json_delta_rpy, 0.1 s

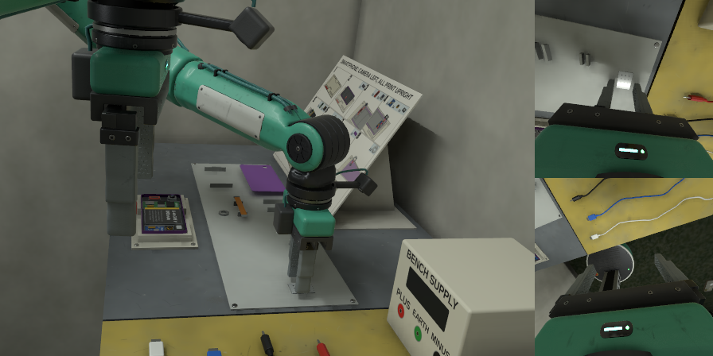R 436 -246 262, 0 0 -100, 0 -100 0, 110. L 644 35 22, 0 0 -100, 13 -99 0, 35. Base. Camera 496 -703 451, 11 93 -35, 99 -8 10

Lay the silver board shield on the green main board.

{"left": {"position": {"x": 0.4, "y": -0.2, "z": -2.6}}}
